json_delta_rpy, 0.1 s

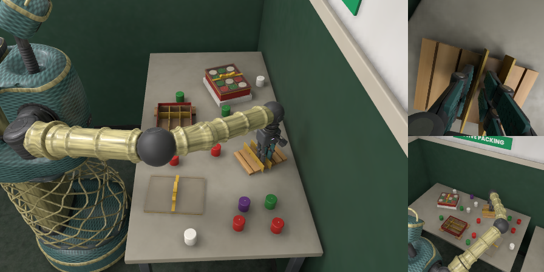R 945 -107 45, 1 0 -100, -89 -46 -1, 20. Base. Camera 698 -1057 1098, -1 71 -71, 100 2 1

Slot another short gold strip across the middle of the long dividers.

{"arm": {"position": {"x": 0.3, "y": -0.3, "z": -0.5}}}
